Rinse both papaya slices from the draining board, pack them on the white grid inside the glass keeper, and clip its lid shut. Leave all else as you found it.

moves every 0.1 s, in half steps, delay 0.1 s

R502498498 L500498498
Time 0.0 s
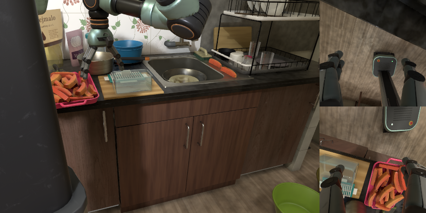C527 R450570454500600500422500438126t500425646i512574647m488574647e519518414 L300570395500600500578500562126t500575645i512426647m488426647e347537336

R502492498 L500492498
R500478498e498484500 L502478498e498480502
R499462496e496470499 L502464498e500464500
R501456496e495462497 L499458496e500454500
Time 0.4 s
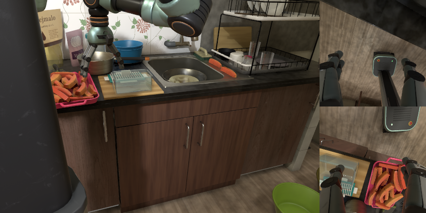C527 R450567454500600500422500438126t500425646i512574647m488574647e519516415 L300567395500600500578500562126t500575645i512426647m488426647e347536336

R501462496e495468497 L499464496e500460500
R502476498e495482497 L499478496e500476500
hold
R500498498
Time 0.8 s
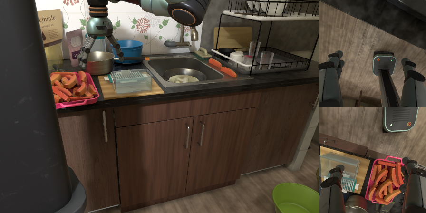C527 R450561454500600500422500438126t500425646i512574647m488574647e519509414 L300562395500600500578500562126t500575645i512426647m488426647e347528336

hold
hold
R491500495507532505500t500501500i500499500m500499500 L502496498502518502500t500498500i500502500m500502500
R483506492511564508500t500510500i500490500m500490500 L504498497506536501500t500490500i500510500m500510500
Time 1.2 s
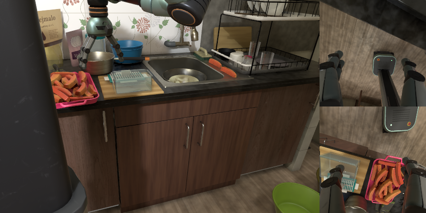C527 R450561454500600500421500439126t500425646i512574647m488574647e519509414 L300562395500600500579500562126t500575645i512426647m488426647e347529336

R476508491514584514500t500512500i500488500m500488500 L506500497507548503500t500488500i500512500m500512500
R474508492513590518500t500511500i500489500m500489500 L504500497507552505500t500489500i500511500m500511500
R475508494511592521500t500508499i500490499m500490499 L504500499507554505500t500492500i500511500m500511500
R473510494510592525500t500507500i500489500m500489500 L506502499507556505500t500494500i500511500m500511500
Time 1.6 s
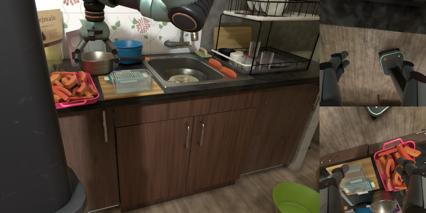C527 R445564453492599512400493495107t500437646i512561647m488561647e519512410 L301562395498600505595501531107t500562646i512439647m488439647e348530334

R473510492508592527500t500506500i500489500m500489500 L506500499507554507500t500494500i500511500m500511500
R473510492506590529500t500506500i500488500m500488500 L506502497507554507500t500494500i500511500m500511500
R474510492503590534500t500507500i500489500m500489500 L504500497505554507500t500493500i500511500m500511500
R473510492504590538500t500508500i500489500m500489500 L504500497505556509500t500493500i500511500m500511500
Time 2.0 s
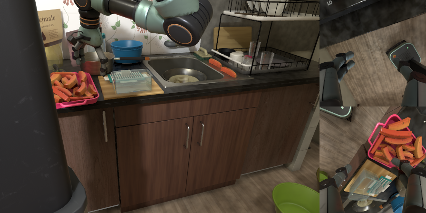C527 R439566452485596524421474555086t500445646i512548647m488548647e517519401 L302562396496599510600505492086t500555646i512452647m488452647e350532331

R473510492500588538500t500508500i500488500m500488500 L504500499506554511500t500492500i500505500m500505500
R473510494498588541500t500508500i500488500m500488500 L506502499506554511500t500491500i500505500m500505500
R473510494497586545500t500509500i500488500m500488500 L506500499506554511500t500491500
R473510494497584547500t500509500i500495500m500495500 L506502499504554512500t500501500i500501500m500501500
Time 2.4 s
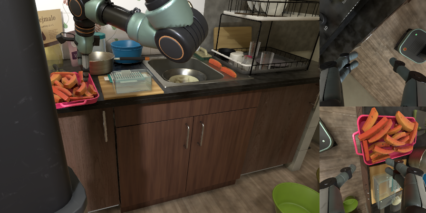C527 R433568452477591536479460589063t500454646i512535647m488535647e512526389 L303563396494598516588513454069t500546646i512460647m488460647e352533329

R474510492493582550500t500510500i500495500m500495500 L504500499504554512500t500496499i500507499m500507499
R474510492492582554500t500512500 L506500499504556514500i500501500m500501500
R475510494490576554500t500503499i500496499m500496499 L506500497504554514500
R473510494490574556500t500510498i500490498m500490498 L506500499502552516500t500496500i500501500m500501500
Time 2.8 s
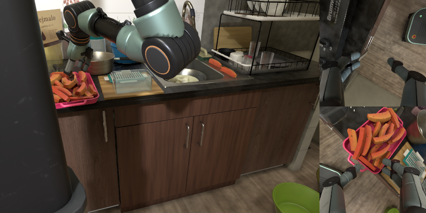C527 R427571451470583547545469584045t500466646i512529647m488529647e506531374 L304563396492597521562522425061t500542645i512464647m488464647e354535326

R475510494490568554500t500502500i500498500m500498500 L504500499502546514500t500498500i500499500m500499500
R481508495491556548500t500510498i500495499m500495499 L504500499502536512500
R489504496494532529500t500500501i500505501m500505501 L502500498501520506500
R497500496498512510500
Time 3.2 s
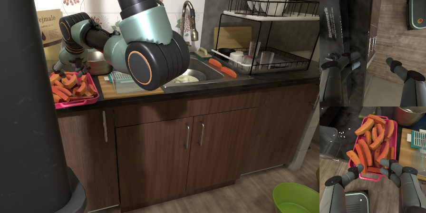C527 R422573450464575556583498556034t500473645i512524646m488524646e499533362 L304564397490596525535527410060t500539645i512463647m488463647e356536324

hold
R500498500t500499500i500502500m500502500 L500498500
hold
B500497500
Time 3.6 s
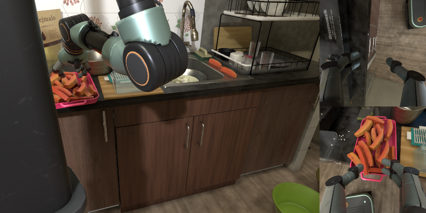C527 R422573450464575556584500554040t500471645i512528647m488528647e498533360 L304564397491596525534527410060t500539645i512462647m488462647e356536324

R502498498 B500491500
B500484500
L506496501 B500478499
B499471499
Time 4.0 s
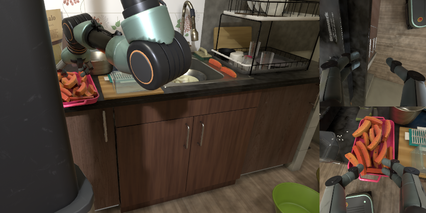C527 R425572453464575556584500554040t500471645i512528646m488528646e501533362 L307564399491596525534527410060t500539645i512462647m488462647e358536326

B499465499
B499460499
B499454498
B499449498
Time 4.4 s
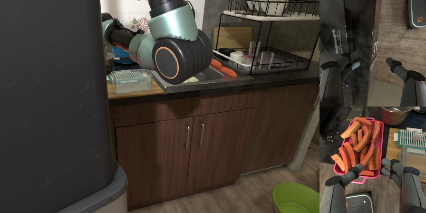C527 R438573462464575556584500554040t500471645i512528646m488528646e512533371 L320564409491596525534527410060t500539645i512462647m488462647e369536335

B499444498
B499440499
B499437498
B499433498
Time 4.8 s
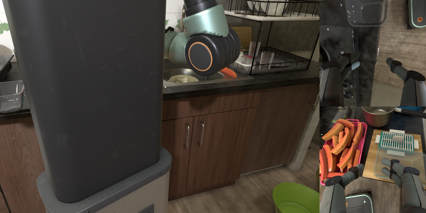C527 R457573477465575556585500553040t500471645i512528646m488528646e530533384 L339564424491596525534527410060t500539645i512462647m488462647e388536349

B499429498
B499425498
B499425498
B499424498
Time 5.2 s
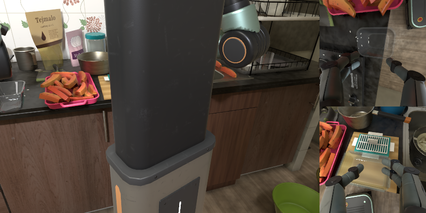C527 R482573494465575557585500553040t500471645i512528646m488528646e554533401 L363564443491596525533527410060t500539645i512462647m488462647e411536367

B499423498
B499422497
B498423497
B498425498
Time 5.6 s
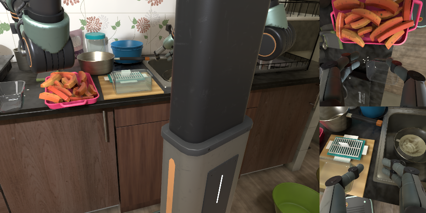C527 R508573514465575557585500552040t500471645i512528646m488528646e579533420 L389564463491596525532527409060t500539645i512462647m488462647e436536386

B499426498
B499430498
B499433498
B499434498
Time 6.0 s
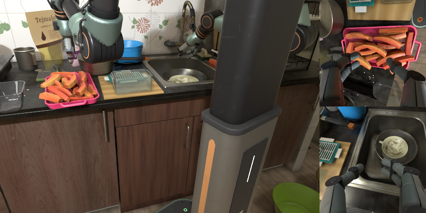C527 R534573532466575557586500552040t500471645i512528646m488528646e604533438 L415564482491596525532527409060t500539645i512462647m488462647e461536405

B499438498
B499442498
B499448498
B499453499
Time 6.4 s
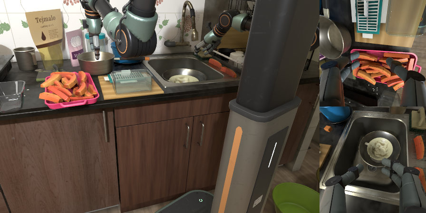C527 R555573547466575557586500551040t500471645i512528646m488528646e626533453 L436563497491596525531527409060t500539645i512462647m488462647e482536421

B499458499
B500464499
B500469499
B500476499
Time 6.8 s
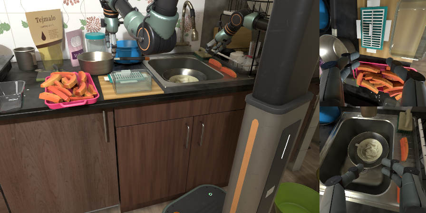C527 R569573557466575557586500551040t500471645i512528646m488528646e640533463 L450564507492596526531527409060t500539645i512462647m488462647e497536432

B499483499
B500489500
hold
hold
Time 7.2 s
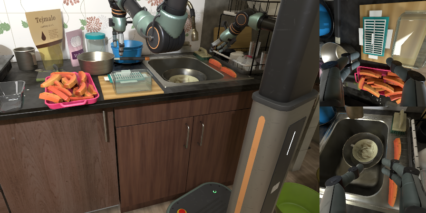C527 R575573561466575557586500551040t500471645i512528646m488528646e647533467 L455563512491596525531527409060t500539645i512462647m488462647e503536436

hold
hold
hold
hold
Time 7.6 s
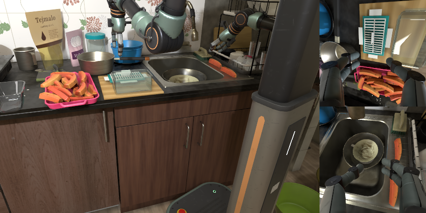C527 R574573560466575557586500551040t500471645i512528646m488528646e647533468 L454564511492596526531527409060t500539645i512462647m488462647e503536436

E508503
E532512
E566524
E597536
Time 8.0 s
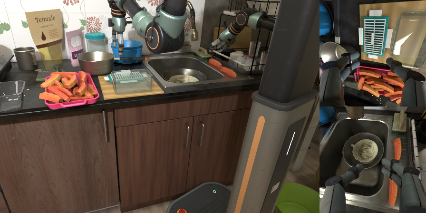C527 R574573560466575557586500551040t500471645i512528646m488528646e647533468 L455564511492596526531527409060t500539645i512462647m488462647e503536436

E616543
E616542
E596535
E562522
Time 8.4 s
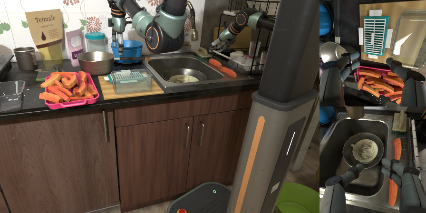C527 R574573560466575557586500551040t500471645i512528646m488528646e647533468 L455564511492596526531527409060t500539645i512462647m488462647e504536437

hold
hold
hold
hold
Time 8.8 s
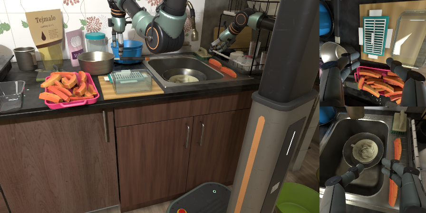C527 R574573560466575557586500551040t500471645i512528646m488528646e647533468 L455564511492596526531527409060t500539645i512462647m488462647e504536437

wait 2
R501504523504504502500t500504500i500496500m500496500 L503506504498500499500t500496500i500504500m500504500
R499512552509506505500i500495500m500495500 L505512507494500499500t500488500i500512500m500512500
R500520580512510507500t500504500 L508520515490500497500i500512500m500512500
R498522597516512509500t500504500i500496500m500496500 L509526521488500496500t500488500i500512500m500512500
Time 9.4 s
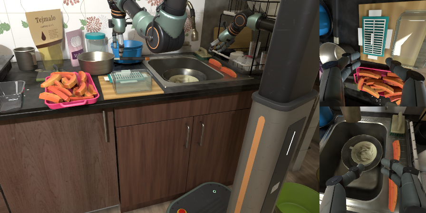C527 R574574565466572560587500549035t500473645i512525646m488525646e647534472 L455565512492597524531525408053t500536645i512466647m488466647e504536438

R492522604516510509500t500505499i500496499m500496499 L512532524485500494500t500495500i500504500m500504500
R486522606514510508500t500502500i500498500m500498500 L514534525482500495500t500493499i500506499m500506499
R481518603513508505500t500505499i500496499m500496499 L513538527482500495500t500498500i500503500m500503500
R474516599512506504500t500499501i500501501m500501501 L512538524484500496500t500496500i500505500m500505500
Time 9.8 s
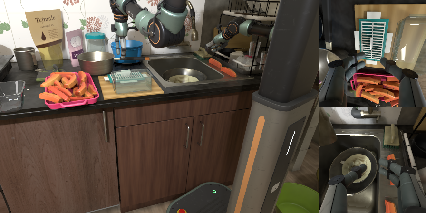C527 R572579587467564570591500542026t500478645i512521646m488521646e642537486 L457572517496599513532514406032t500525645i512476647m488476647e505533446

R467516600507506504500t500504499i500497499m500497499 L511536522487500495500t500495499i500504499m500504499
R462514600507506504500t500498501i500501501m500501501 L510536519488500496500t500486495i500511496m500511496
R459514598506504501500 L507534513492500498500t500499500i500502500m500502500
R460514596506502501500 L503532506496500500500t500494498i500506499m500506499
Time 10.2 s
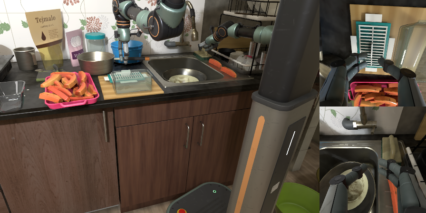C527 R566583609469559575592500538023t500480645i512520646m488520646e630538500 L460580522499600502532502405019t500518644i512482645m488482645e504528454

R460512596505502503500 L502528501498500499500t500506503i500496502m500496502
R462510593504504502500 L501526498
R467506582 L500524496
R471502571502502501500 L500524496
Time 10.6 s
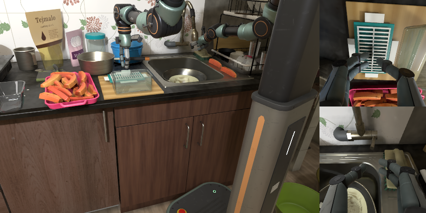C527 R557586630470555577593500536026t500478646i512521647m488521647e614534517 L460587523500600500532500405018t500518645i512483646m488483646e503527456

R479500557 L502522496
R483496545 L501516498
R492496523 L501508498
hold
